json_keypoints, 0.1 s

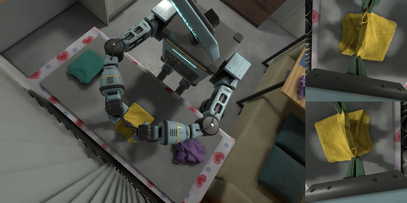R 583 -63 120, -5 11 -99, 100 2 -5, 4. L 581 70 122, -5 -13 -99, -100 0 5, 4. Base. Camera 708 81 1086, -32 -7 -95, -62 77 16
{"right": {"points": [589.6, -77.0, 239.1, 571.5, -63.5, 120.6, 595.1, -63.1, 119.4]}, "left": {"points": [586.4, 85.2, 241.2, 569.2, 69.8, 122.9, 592.8, 69.7, 121.8]}, "base": [0.0, 0.0, 0.000]}

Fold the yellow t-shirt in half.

{"right": {"points": [595.7, -76.5, 231.1, 578.8, -63.2, 112.6, 598.7, -62.9, 111.5]}, "left": {"points": [593.2, 85.0, 233.2, 577.7, 69.5, 114.8, 597.7, 69.4, 113.9]}}
